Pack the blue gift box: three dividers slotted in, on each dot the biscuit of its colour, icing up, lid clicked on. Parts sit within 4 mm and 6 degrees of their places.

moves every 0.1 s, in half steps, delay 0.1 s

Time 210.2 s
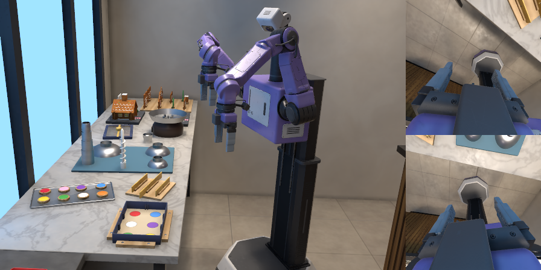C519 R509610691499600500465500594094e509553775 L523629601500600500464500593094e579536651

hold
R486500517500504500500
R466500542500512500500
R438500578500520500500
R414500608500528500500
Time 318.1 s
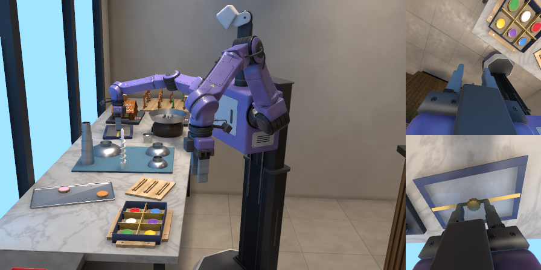C519 R386679802500600500514500401048e464603778 L501626522500600500465500594045e538542592

R500514500
hold
hold
R500500500500500500460
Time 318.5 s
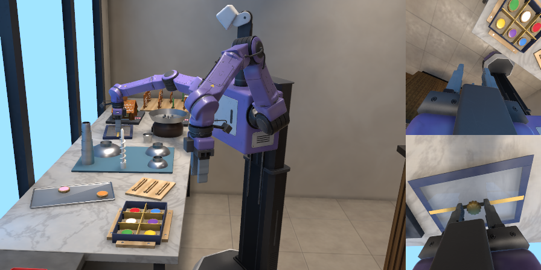C519 R386681802500600500514500401048e463603778 L501626522500600500465500594045e538542592

R500498500500500500460
R500498500500500500466
hold
hold
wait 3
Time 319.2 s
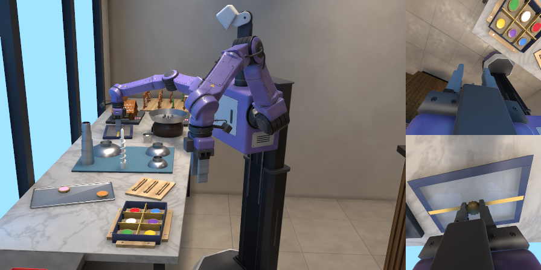C519 R386681802500600500514500401028e463603778 L501626522500600500465500594045e538542592

R500488500
R500474500
R500450500
R501430496
R501408477500502500500
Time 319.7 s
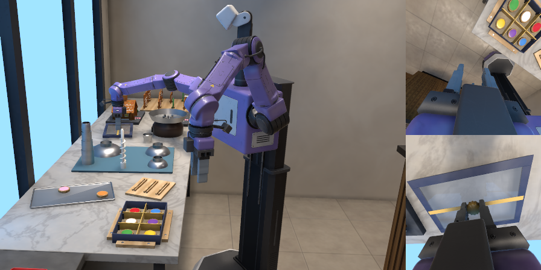C519 R386676802500600500514500401028e465604779 L501626522500600500465500594045e538542592

R504388458500506498500
R504370440500508498500
R504356430500510498500
R504350423500510500500
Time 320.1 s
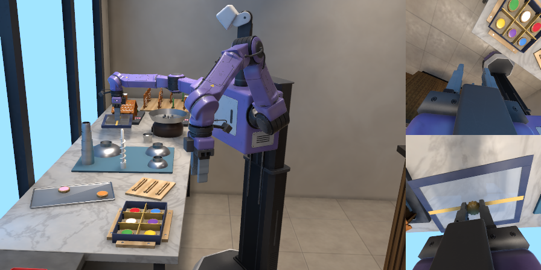C519 R386658796500600500511500401028e469607782 L501626522500600500465500594045e538542592

R504346423500512500500
R504346423500512500500
R504348420500512498500
R503358407500510498500
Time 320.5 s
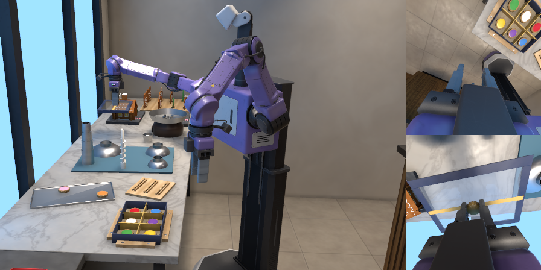C519 R387634784499600500504500400028e467600781 L501626522500600500465500594045e538542592

R504376391500510498500
R505412368500510500500e476452474
R507450349500512500500e479466476
R507482337500512498500
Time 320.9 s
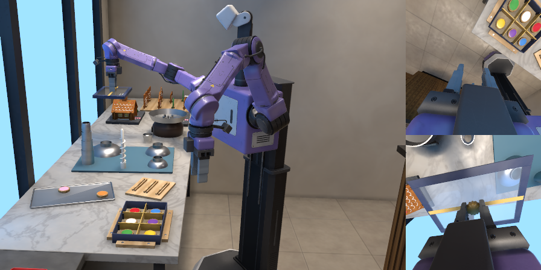C519 R387616769499600500499500400028e465592777 L501627522500600500465500594045e538542592

R507496331500512498500
R507500329500510498500
R509502328498510500500
R509502328498510500500
